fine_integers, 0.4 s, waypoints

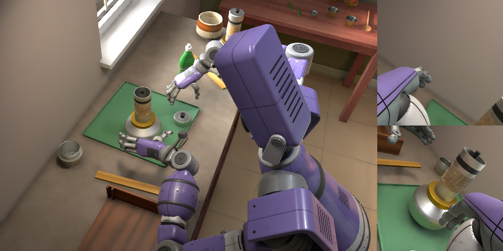R 362 -447 136, 1 0 -100, 90 44 1, 88, tips 15 -5 124, 21 98 126, 4 98 125, -13 98 122. L 470 -231 165, 25 -89 -37, -96 -27 0, 96, tips 15 36 106, 21 -129 107, 4 -131 108, -12 -130 105. Base. Camera 305 607 1166, 2 -67 -75, -99 -11 8
36156,-44710,13642,16653,26598,103,8834,1478,-519,12432,2144,9822,12575,430,9808,12537,-1255,9838,12199,47036,-23084,16481,17229,-13011,11643,9600,1525,3630,10577,2087,-12950,10709,411,-13051,10827,-1200,-13034,10462,0,0,0

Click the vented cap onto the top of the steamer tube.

36150,-44807,6937,17493,26098,67,8842,1490,-526,12428,2139,9813,12579,446,9839,12525,-1251,9802,12184,47057,-23079,16468,17234,-13008,11645,9600,1549,3612,10590,2094,-12965,10699,416,-13068,10824,-1194,-13049,10452,7,-3,-1
